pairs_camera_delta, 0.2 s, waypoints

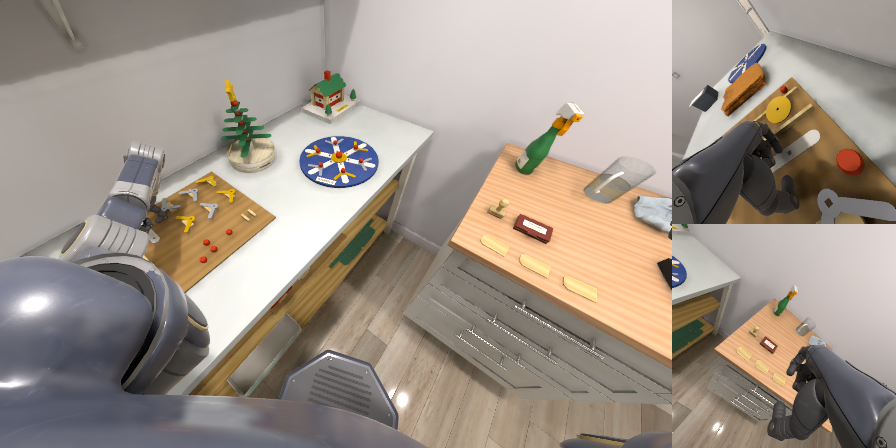R 392 38 261, 0 60 80, 59 -65 48, 26, tips 17 19 107, 16 75 107, 6 44 74, -10 40 66, -21 39 60. L -578 13 705, 0 60 80, 62 -62 47, 21, tips 16 -22 106, 17 -72 108, 6 -43 74, -10 -40 66, -21 -39 60. Base. Head 16 53. Camera 584, 0 -60 -80

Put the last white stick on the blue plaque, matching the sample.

R: position x=+0 y=+0 z=+0 rotation rx=-0.2 ry=+0.3 rz=+0.4 thumb thumb_x=+0 thumb_y=+0 thumb_z=+0 index index_x=-1 index_y=+0 index_z=+1 middle middle_x=+0 middle_y=+0 middle_z=+0 ring ring_x=+0 ring_y=+0 ring_z=-1 little little_x=+0 little_y=+0 little_z=+0 | L: position x=-5 y=+4 z=-4 grip=-1 thumb thumb_x=+0 thumb_y=-1 thumb_z=-1 index index_x=+0 index_y=+0 index_z=+0 middle middle_x=+0 middle_y=+0 middle_z=+0 little little_x=+0 little_y=+0 little_z=+0 | base forward=+0 left=+0 turn_left=+0.0 | head pan=+0.1 tilt=+0.0
